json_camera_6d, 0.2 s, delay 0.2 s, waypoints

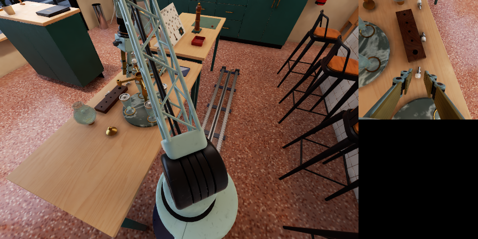R -382 -340 1076, -18 76 62, -71 -54 45, 39. Base. Camera 727, 0 -62 -78
{"arm": {"position": [-0.382, -0.340, 1.076], "rotation": [-0.676, 0.361, -0.643, -0.714, -0.537, 0.449], "gripper": 0.039}, "base": [0.000, 0.000, 0.000]}

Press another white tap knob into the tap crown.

{"arm": {"position": [-0.379, -0.338, 1.086], "rotation": [-0.679, 0.383, -0.626, -0.713, -0.546, 0.440], "gripper": 0.040}, "base": [0.000, 0.000, -0.001]}
